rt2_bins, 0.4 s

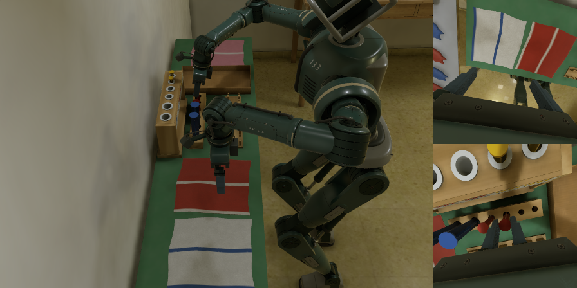R 511 -217 128, 21 0 -98, 1 -100 0, 23. L 394 367 301, 0 0 -100, 0 -100 0, 110. Base. Camera 346 1184 1195, 5 -72 -69, -100 -3 -4

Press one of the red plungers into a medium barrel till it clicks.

0 128 127 166 128 128 128 220 128 128 128 128 128 128 0 128 128 128
